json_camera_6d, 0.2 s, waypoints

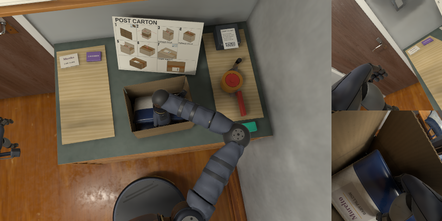R -27 13 1138, -28 -16 95, 31 92 25, 59, tips 15 10 124, 21 87 125, 4 83 125, -13 83 122, -27 86 110. L -605 91 944, -6 6 100, 30 95 -4, 78, tips 15 0 124, 21 -93 125, 4 -93 125, -12 -94 122, -27 -92 108. Base. Camera 2034, 0 -23 -97
{"right": {"position": [-0.027, 0.013, 1.138], "rotation": [0.909, -0.362, 0.206, 0.308, 0.917, 0.251], "gripper": 0.059, "thumb": [0.015, 0.010, 0.124], "index": [0.021, 0.087, 0.125], "middle": [0.004, 0.083, 0.125], "ring": [-0.013, 0.083, 0.122], "little": [-0.027, 0.086, 0.110]}, "left": {"position": [-0.605, 0.091, 0.944], "rotation": [0.953, -0.292, 0.076, 0.296, 0.954, -0.042], "gripper": 0.078, "thumb": [0.015, 0.000, 0.124], "index": [0.021, -0.093, 0.125], "middle": [0.004, -0.093, 0.125], "ring": [-0.012, -0.094, 0.122], "little": [-0.027, -0.092, 0.108]}, "base": [0.000, 0.000, 0.000]}

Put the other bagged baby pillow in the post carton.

{"right": {"position": [-0.026, 0.018, 1.145], "rotation": [0.930, -0.315, 0.187, 0.289, 0.945, 0.154], "gripper": 0.066, "thumb": [0.015, 0.006, 0.124], "index": [0.021, 0.090, 0.125], "middle": [0.004, 0.087, 0.125], "ring": [-0.013, 0.087, 0.122], "little": [-0.027, 0.089, 0.109]}, "left": {"position": [-0.605, 0.091, 0.943], "rotation": [0.953, -0.292, 0.075, 0.295, 0.954, -0.041], "gripper": 0.077, "thumb": [0.015, 0.000, 0.124], "index": [0.021, -0.093, 0.125], "middle": [0.004, -0.093, 0.125], "ring": [-0.012, -0.094, 0.122], "little": [-0.028, -0.094, 0.107]}, "base": [0.000, 0.000, 0.000]}
